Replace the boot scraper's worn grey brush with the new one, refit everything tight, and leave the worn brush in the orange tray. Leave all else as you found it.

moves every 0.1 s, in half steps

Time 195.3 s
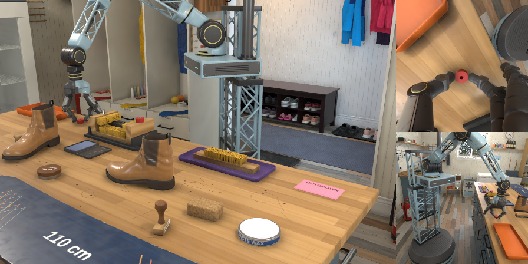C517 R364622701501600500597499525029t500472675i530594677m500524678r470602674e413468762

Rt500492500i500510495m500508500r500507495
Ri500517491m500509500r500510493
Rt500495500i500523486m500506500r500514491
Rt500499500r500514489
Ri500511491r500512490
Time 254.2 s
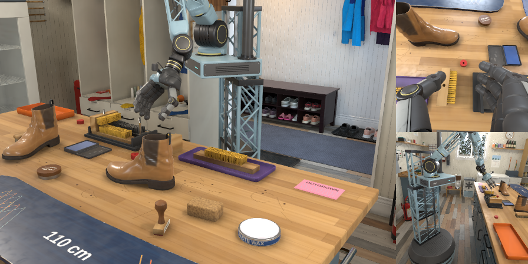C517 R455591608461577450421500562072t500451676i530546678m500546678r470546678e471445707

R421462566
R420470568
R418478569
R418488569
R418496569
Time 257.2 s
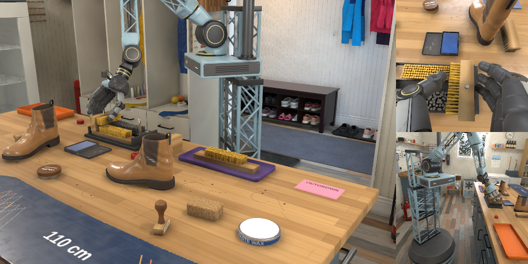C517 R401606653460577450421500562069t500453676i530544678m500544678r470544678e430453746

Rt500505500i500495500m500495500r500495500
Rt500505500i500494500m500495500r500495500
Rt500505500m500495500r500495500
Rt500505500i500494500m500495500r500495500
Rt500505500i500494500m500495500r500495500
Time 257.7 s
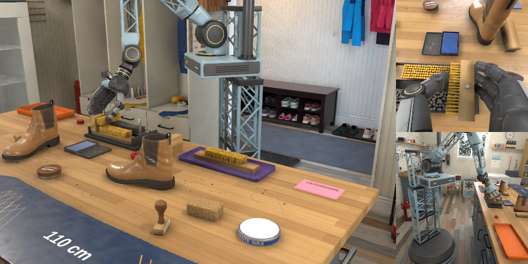C517 R401606653460577450421500562055t500459676i530536679m500537678r470537678e430453746

Rt500499500i500494500m500499500r500499500
Rt500499500i500494500
Ri500494500
Ri500494500
Ri500494500
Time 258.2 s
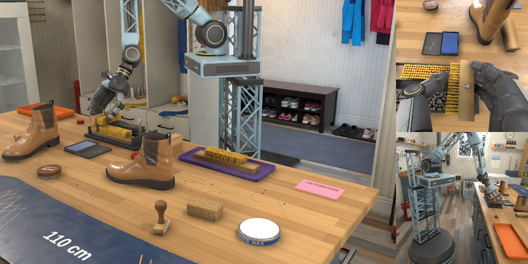C517 R401606653460577450421500562056t500458676i530528679m500537678r470537678e430453746

Rt500503499i500498499m500498499r500498499
Rt500509498i500496498m500495499r500495499
Rt500515497i500494497m500493498r500493498
R500496500t500516497i500492498m500493499r500492499
R501480501i500491498m500493499
R501460501
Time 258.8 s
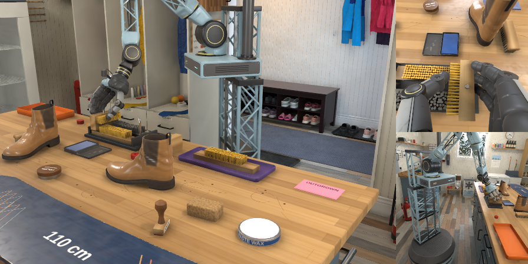C517 R401604653460577450421500562052t500460676i530528679m500536678r470536678e431452746

R501448501i500490497m500492498
R500444500
R499446499
R500446500
R499446501
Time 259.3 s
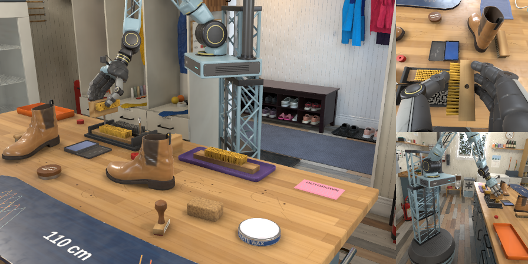C517 R402590653460577450421500562052t500460676i530528679m500535678r470536678e442441749

R497448503
R485458508
R470472518
R444504533
R426532546
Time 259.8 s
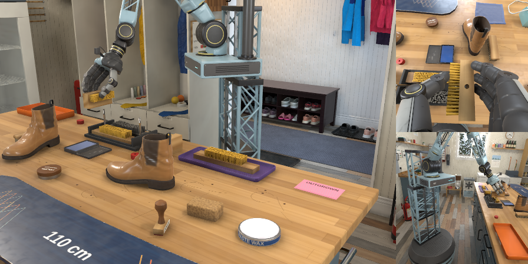C517 R393584658460577450421500562052t500460676i530528679m500535678r470536678e446436754

R415550552
R413556551
R422564548
R428572543
R445576534
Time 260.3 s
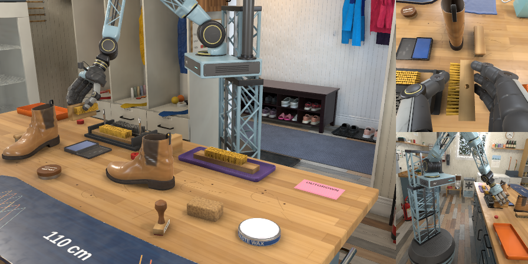C517 R373601671461577450421500562052t500460676i530528679m500535678r470536678e426451766

R464572524
R484562512
R496550504
R500528500
hold
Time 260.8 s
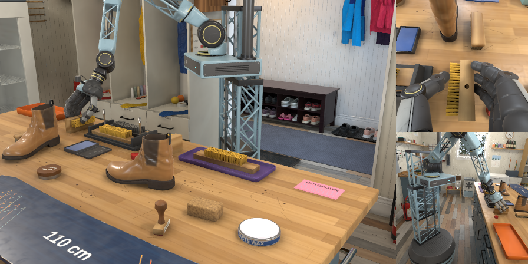C517 R369614673460577450421500561052t500460676i530528679m500535678r470536678e415464769

hold
Rt500511498i500492498m500494499r500494499
Rt500504500i500497500m500498500r500498500
Rt500499500i500501500m500501500r500501500
hold
Rt500499500i500502500m500501500r500501500
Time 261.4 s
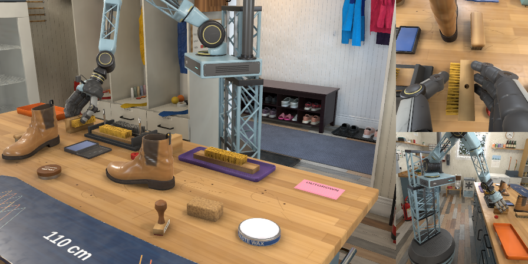C517 R369614673460577450421500562055t500459676i530528679m500537678r470537678e415464768

Ri500502500m500501500r500501500
Rt500498500i500504500m500503500r500503500
Rt500493500i500508500m500506500r500507500
Rt500490500i500514500m500509500r500509500
Rt500493500i500514499
Rt500497500
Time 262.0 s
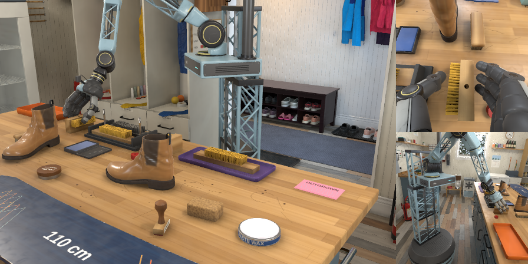C517 R369614673460577450421500562071t500450676i530542679m500545678r470545678e415464768

Rt500501500
hold
hold
R500496500
R500476500
R500454500
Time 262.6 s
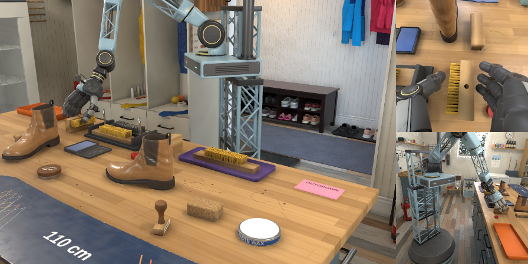C517 R369612673460577450421500562072t500451676i530546678m500546678r470546678e416463768

R501438501
R503436500503496503500
R511440497515480511500
R522450490527460521500
R532466486534448528500
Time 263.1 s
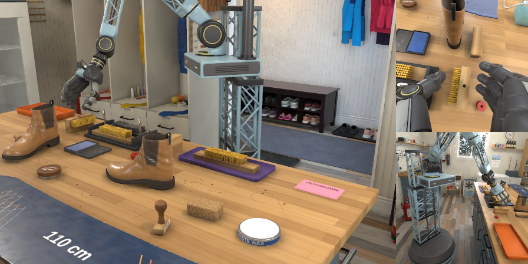C517 R372597672461578451414488549072t500451676i530547678m500546678r470547678e429448763

R531480487538442529500
R532486489538438529500
R535484486540434531500
R538486485541430529500
R540484482545424530500
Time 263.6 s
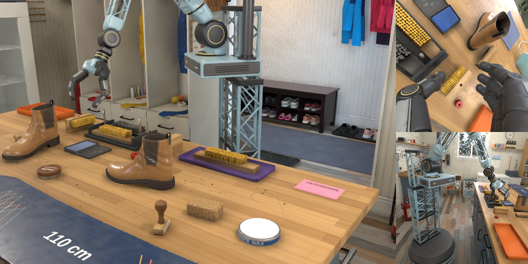C517 R379593669464583457409458494072t500451676i530547678m500546678r470547678e446438746

R543486482547414532500
R549488479547406532500
R549492482548404530500
R550494481548404527500
R550496478545402525500e523496480
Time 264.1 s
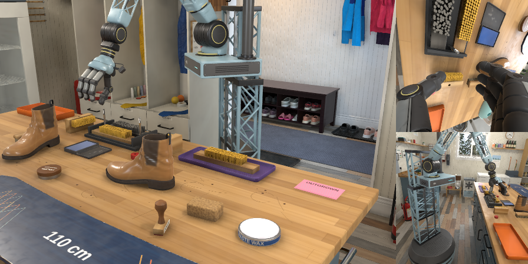C517 R393590663471591470469461413072t500451676i530547678m500546678r470547678e459434735

R549498479543400520500e505500494
R547500481541400518500e492504503
R549500479539398514500e481508509
R549502479537396512500e472512510
R547506481536398511500e462518509
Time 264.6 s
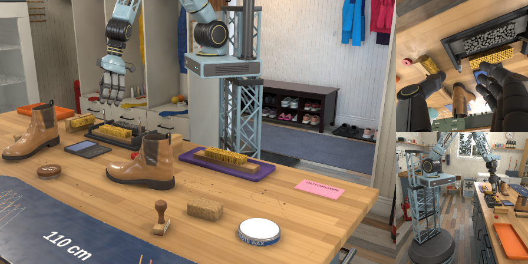C517 R406590658478596482558498419072t500451676i530547678m500546678r470547678e457435736

R546512479534398507500e456524504
R542518481531400504500e453532501
R539522481530402500500
R537524483528404499500
R537526483527402497500
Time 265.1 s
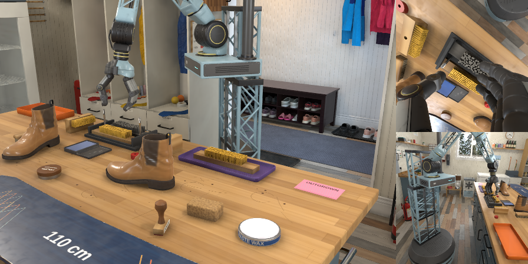C517 R417595653486599494599514498072t500451676i530547678m500546678r470547678e445444735

R537528483525402496500
R539528484524404492500
R535526486521410492500
R526520489515430492500
R518512492510454492500
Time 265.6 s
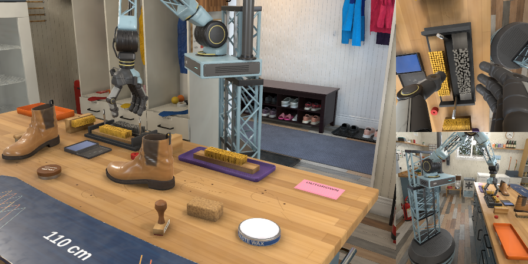C517 R426602650491599505570502572072t500451676i530547678m500546678r470547678e434456732

R510506495504478496500
R503502500501492499500
hold
hold
R500506500t500502500i500498500m500498500r500498500
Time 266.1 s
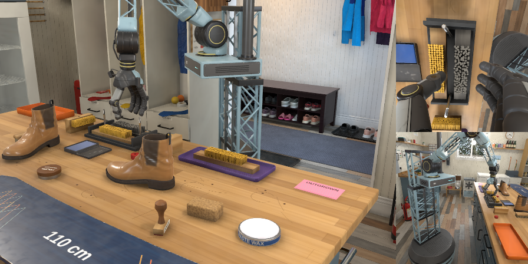C517 R427602649492599507562499579072t500451676i530547678m500546678r470547678e432458731

R503514500t500506500i500494500m500494500r500494500
R503520500t500509500i500491500m500491500r500491500
R503522500500498500500t500506500i500495500m500495500r500495500
R501522501t500505500i500495500m500495500r500494500
R500524500t500501500i500499500m500499500r500499500
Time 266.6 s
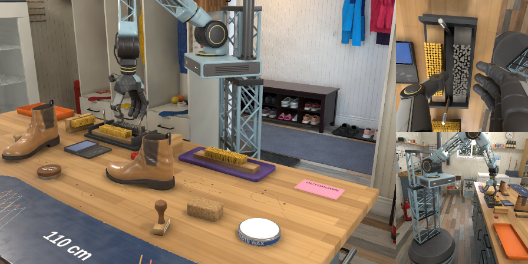C517 R428607649492599507561499579058t500458676i530539678m500539678r470539679e431460729

R500524500t500505499i500498500m500498500r500497499
R500524500t500502500
R501522501t500502500
R500520500t500507499i500496500m500496500r500496500
R500516500t500501500i500499500m500499500r500501500
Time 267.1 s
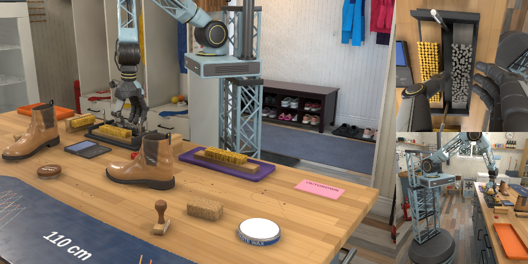C517 R428613649493599507561499579053t500461676i530537678m500537678r470536678e430464727

R500510500t500506499i500497500m500497500r500497500
Rt500498500i500499500m500501500r500501500
R501502501i500500501m500501500
Ri500501500m500501500
R500500500
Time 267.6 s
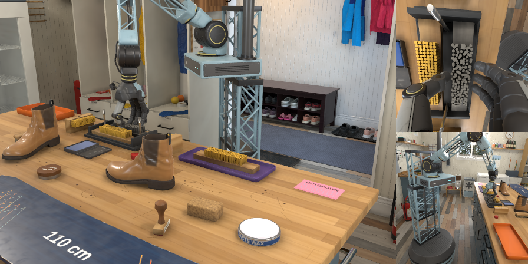C517 R428615649492599507561499579050t500463675i530535678m500536678r470535678e429465726

hold
R500502500
R500504500
R500504500
hold
hold
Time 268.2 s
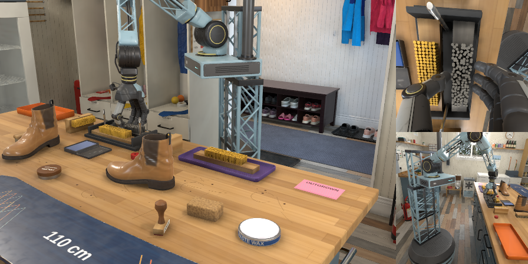C517 R428616649492599507561499579050t500462675i530536678m500536678r470535678e429465725

hold
Rt500503500i500497500m500497500r500497500
Rt500504500i500495500m500495500r500496500
Ri500495500m500495500r500496500
Rt500504500i500495500m500495500r500496500
Rt500504500i500495500m500495500r500496500
Rt500504500i500495500m500495500r500496500
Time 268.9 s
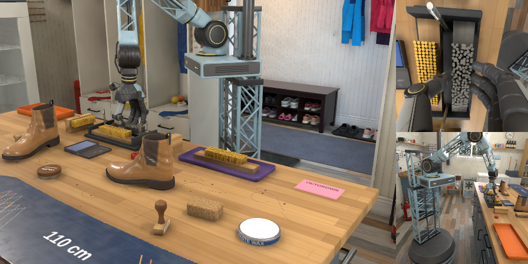C517 R428616649492599507561499579039t500467675i530529678m500529678r470530678e429465725

Rt500499500i500495500m500495500r500496500
Ri500501500m500501500r500496500
Rt500503499i500499499m500499499r500501500
Rt500509498i500497499m500497499r500499500
Rt500513497i500494498m500494498r500497499
Rr500495498
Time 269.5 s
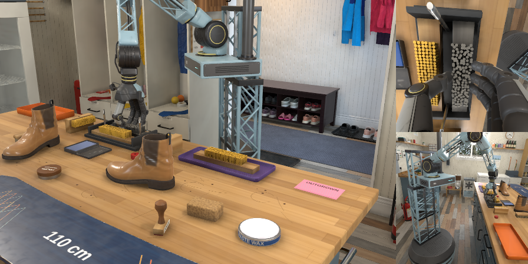C517 R428616649492599507561499579036t500468675i530527678m500527678r470528678e429465725

R500488503i500494498m500493498
R500468503i500494499r500495499
R500448500m500494499
R501438499
R500436500
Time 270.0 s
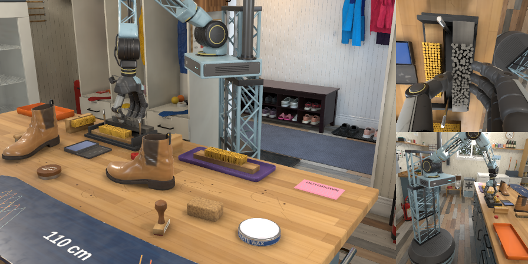C517 R428607649492599506561500579035t500468675i530527678m500527678r470527678e431460729

R499436501
R499424501
R500408500
R490400508500508500500
R473404521500520500500
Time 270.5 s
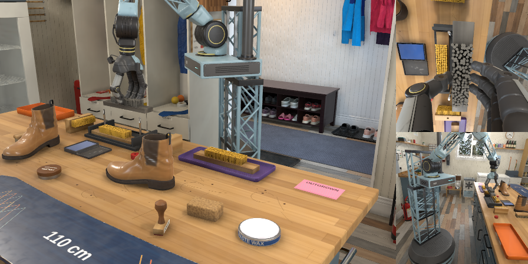C517 R428588649492599506561500579035t500468675i530527678m500527678r470527678e437449738

R447428538500536500500e511468550
R425462553501550499500e499482545
R413488564501558499500e493492537
R408498565500562500500
R410498567501562501500
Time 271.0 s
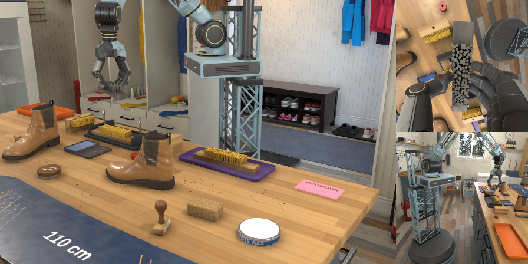C517 R409576663496600509590500544035t500468675i530527678m500527678r470527678e438443750

R410500567501562501500
R410500567500562500500
R411500565500560500500
R410500567501560501500
R410500567501562501500
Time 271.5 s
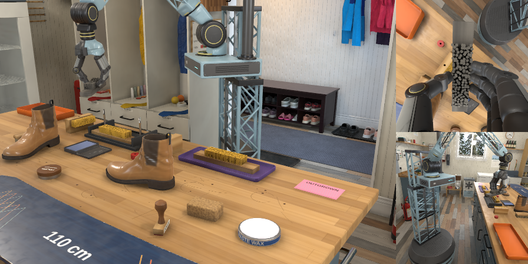C517 R386576680502600510599499490035t500468675i530527678m500527678r470527678e435445757

R411500565500562500500
R410498567500562500500
R410498567501560501500
R411500565501560501500
R411500565501560501500
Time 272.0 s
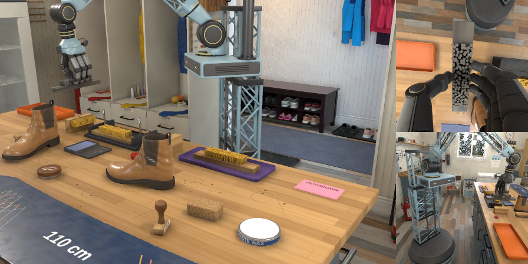C517 R365576696506599508582499443035t500468675i530527678m500527678r470527678e429449762

R410500570500562500500
R411504568500562500500
R411510565501564501500
R413522564500564503500
R417536562500564503500
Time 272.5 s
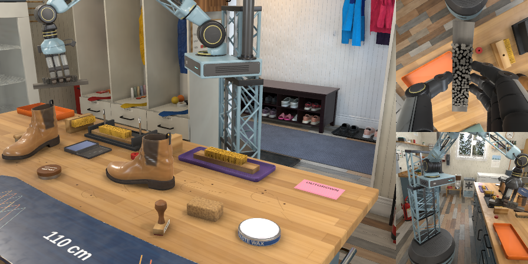C517 R339578715510599503532499405035t500468675i530527678m500527678r470527678e421457766

R424550560500564500500
R426560555501562501500
R429568552500562503500
R432570551500562503500
R435568551500560503500
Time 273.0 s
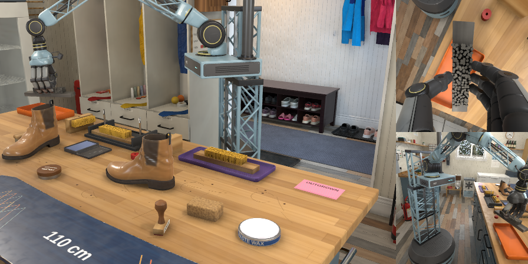C517 R322592728510599497481499402035t500468675i530527678m500527678r470527678e410473768

R437566548501556501500
R447554541500548500500
R462540530499536501500
R478522518500520503500
R492508506500508503500
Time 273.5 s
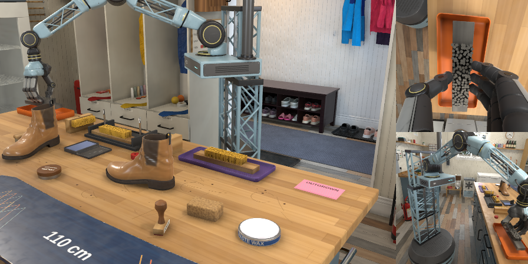C517 R308606739508599493442499418035t500468675i530527678m500527678r470527678e403486769

hold
hold
hold
hold
hold
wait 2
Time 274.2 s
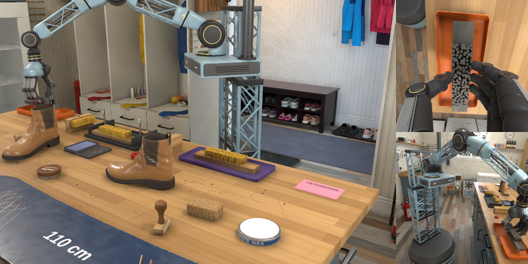C517 R308607739507600493441499419035t500468675i530527678m500527678r470527678e403486769

R507504501494500503500
R513510504486502506500
R514520505485502508500
R512532505486502506500
R508540500492500503500
